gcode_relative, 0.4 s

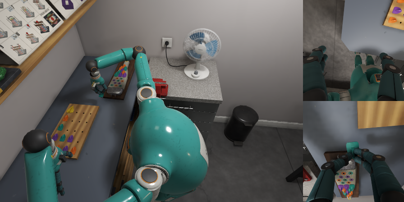R 395 -443 115, -1 -10 -99, 98 -17 1, 1, tips 0 -10 146, 12 9 147, -12 9 147. L 400 189 282, 0 0 -100, 0 -100 0, 126, tips 0 75 145, 12 -74 147, -12 -74 147. Base. Camera 53 495 1002, 0 -69 -73, -100 2 -2

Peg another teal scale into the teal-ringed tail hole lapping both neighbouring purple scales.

T1 G91 G1 X-39.2 Y-81.3 Z-0.1 A0.2 B-0.1 C-0.2 S0.0
